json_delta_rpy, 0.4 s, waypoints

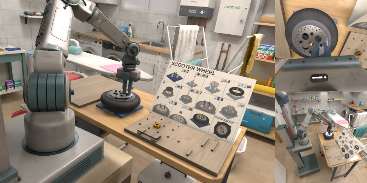R 537 32 99, 0 0 -100, 16 -99 0, 15. Base. Camera -304 -491 482, 82 45 -35, 51 -85 10

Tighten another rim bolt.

{"arm": {"position": {"x": -0.3, "y": -0.6, "z": 7.8}, "rotation": {"roll": 0.0, "pitch": 0.1, "yaw": 29.2}}, "base": {"forward": 0.2, "left": 0.1, "turn_left": 0.0}}
